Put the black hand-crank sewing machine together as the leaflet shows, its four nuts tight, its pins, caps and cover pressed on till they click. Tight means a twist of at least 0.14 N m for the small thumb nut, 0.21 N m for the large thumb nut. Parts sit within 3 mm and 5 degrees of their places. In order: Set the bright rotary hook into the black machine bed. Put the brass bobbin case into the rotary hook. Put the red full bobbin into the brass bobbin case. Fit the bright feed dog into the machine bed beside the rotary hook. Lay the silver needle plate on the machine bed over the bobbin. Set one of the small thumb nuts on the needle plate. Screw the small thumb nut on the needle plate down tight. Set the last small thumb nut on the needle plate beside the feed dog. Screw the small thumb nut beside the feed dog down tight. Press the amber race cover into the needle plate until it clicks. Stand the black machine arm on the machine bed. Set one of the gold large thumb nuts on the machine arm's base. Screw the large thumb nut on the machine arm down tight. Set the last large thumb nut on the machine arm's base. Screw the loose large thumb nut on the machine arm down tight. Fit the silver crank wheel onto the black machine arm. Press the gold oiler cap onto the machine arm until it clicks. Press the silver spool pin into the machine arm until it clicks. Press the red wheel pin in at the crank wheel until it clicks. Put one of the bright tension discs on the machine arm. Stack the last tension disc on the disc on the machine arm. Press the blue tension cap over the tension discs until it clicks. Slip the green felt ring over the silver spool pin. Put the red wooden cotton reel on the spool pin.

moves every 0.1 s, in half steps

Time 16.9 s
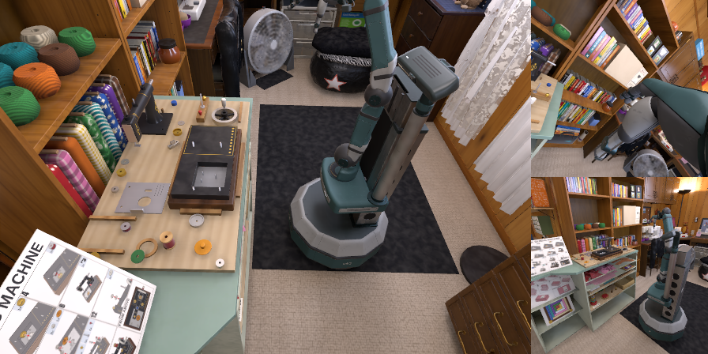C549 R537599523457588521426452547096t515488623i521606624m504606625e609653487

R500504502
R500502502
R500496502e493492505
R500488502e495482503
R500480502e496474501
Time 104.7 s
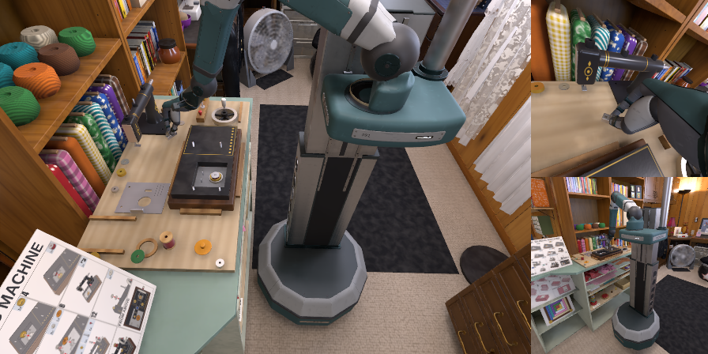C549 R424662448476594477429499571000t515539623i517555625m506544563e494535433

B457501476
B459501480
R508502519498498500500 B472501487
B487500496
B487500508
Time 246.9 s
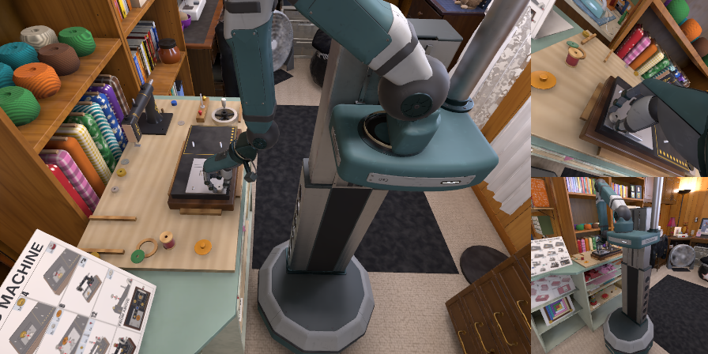C549 R471661384498600500402498521001t504536625i526558625m507545569e500521385

hold
Rt513513496i496490495
Rt512514495i495489495
Rt512515494
Rt511516494i495487495
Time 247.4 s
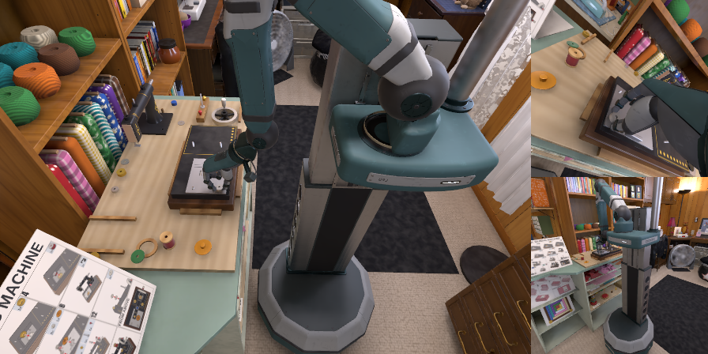C549 R471661384498600500402498521005t509533625i522561625m507545569e500521384

Rt511517494
Ri497486495
hold
Rt505500499i498503500
Rt505497499i498506500
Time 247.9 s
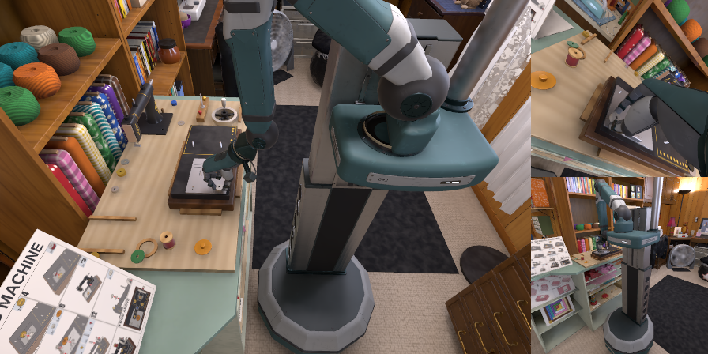C549 R470661384498600500402498521007t513532625i516563625m507545569e500521384

Rt503497499i499505500
Rt496498500i504503500
Rt489501500i510499500
Rt486505500i514495500
Rt489507500i510493500
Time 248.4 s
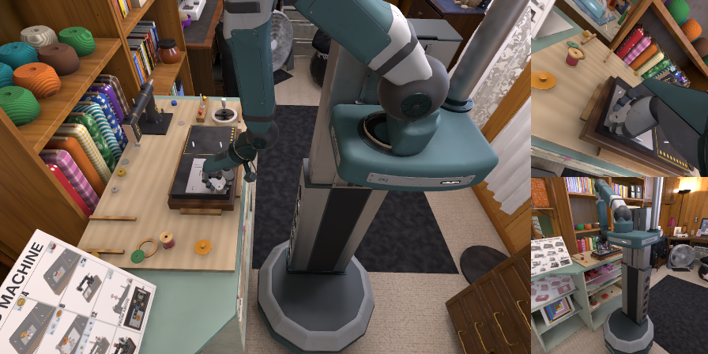C549 R471661384498600500402498521010t507530624i524566625m507545569e500521384

Rt497510500i503491499
Rt506513499i496487497
Rt512516497i494485495
Rt514512498i495490497
Ri495490496
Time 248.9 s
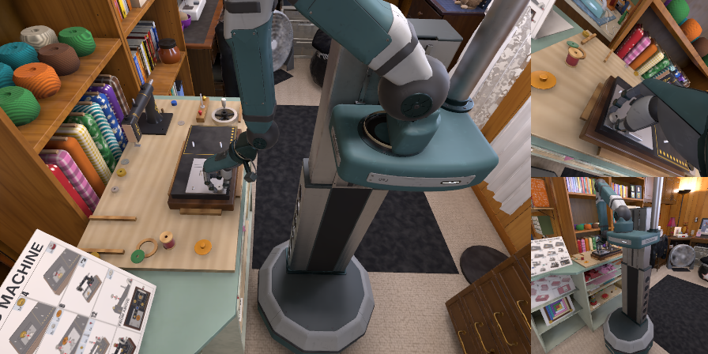C549 R471661384498600500402498521001t504536625i527558625m507545569e500521385

Rt512512497i495490496
Rt512513495i495489495
Rt512514495i495489495
Rt512516494i495488495
Rt511517494i495487495
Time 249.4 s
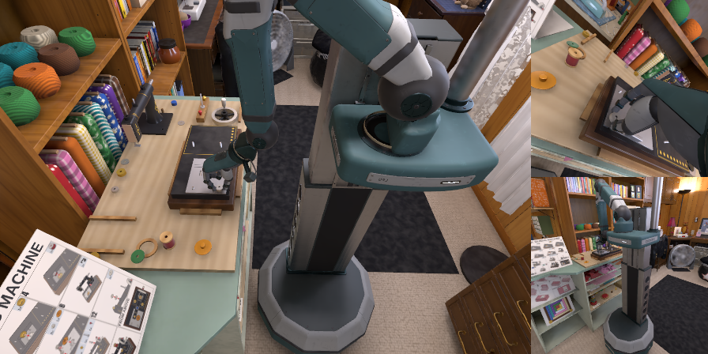C549 R470661384498600500402498521005t510533625i521561625m507545569e500521384

hold
hold
Rt505501499i498502500
Rt505498499i498505500
Rt505497499i499506500
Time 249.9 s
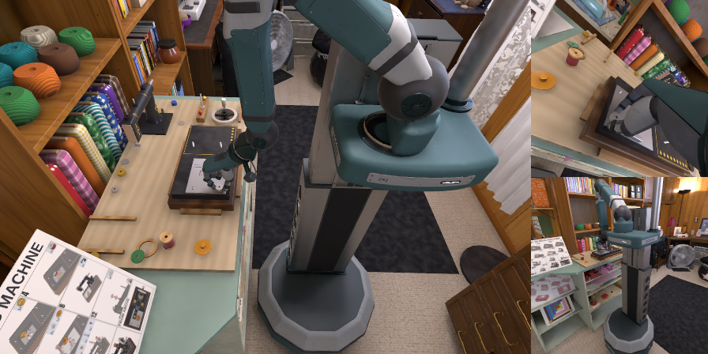C549 R471661384498600500402498521009t515531625i515565625m507545569e500521384

Rt498498500i502504500
Rt491500500i508500500
Rt486504500i512496500
Rt486506500i512494500
Rt494508499i506492499
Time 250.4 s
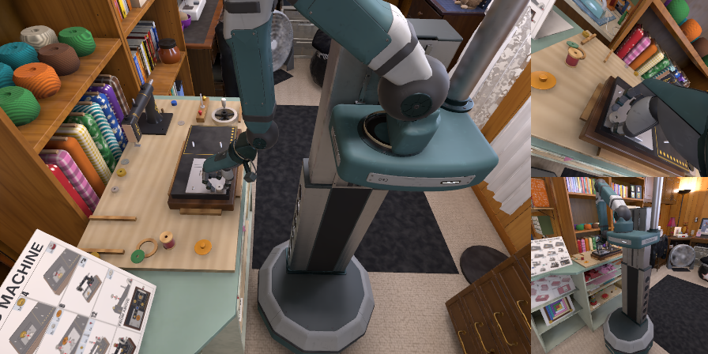C549 R471661384498600500402498521008t504532625i526565625m507545569e500521384

Rt504512499i499489498
Rt511515498i494485496
Rt514512499i494489497
Rt513512498
hold
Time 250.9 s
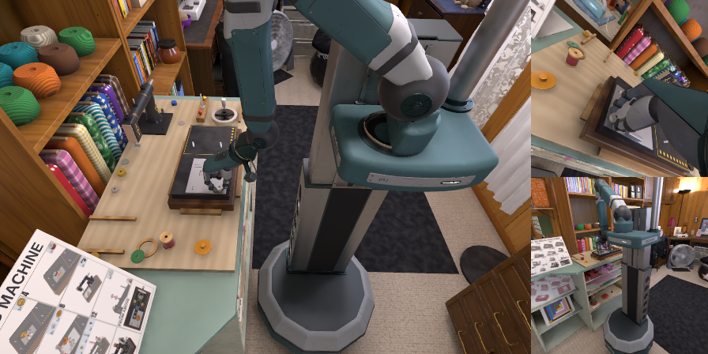C549 R471661384498600500402498521002t506535625i526559625m507545569e500521384

hold
Rt510513496i496489495
hold
Rt511514495i496489495
hold
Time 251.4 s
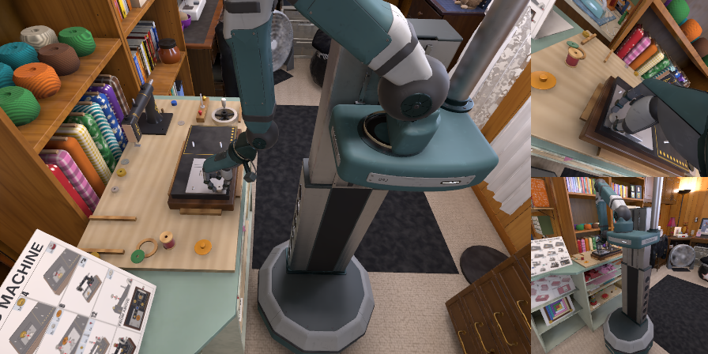C549 R471661384498600500402498521004t508534625i523560625m507545569e500521384

Ri497488495
Rt500502499i499501500
Rt498500499i500503500
Rt498498499i502505500
R505502522t497498500
